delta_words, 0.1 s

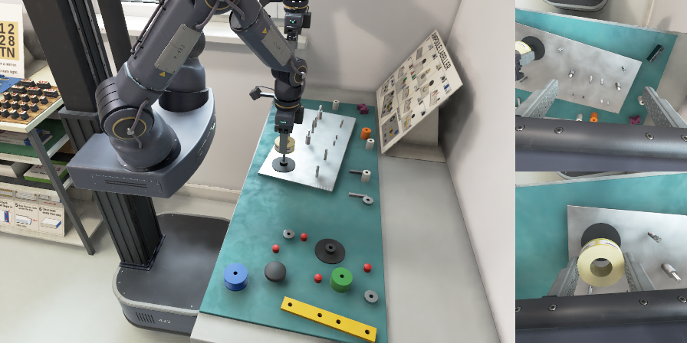R 76 609 826, 0 100 1, 20 -1 98, 55. L 102 431 1033, 0 100 0, 16 0 99, 110. Base. Camera 714, 0 66 75, 100 0 0

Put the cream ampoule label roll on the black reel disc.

R down 18 close 10 L right 0 tipaway 0 B500500500
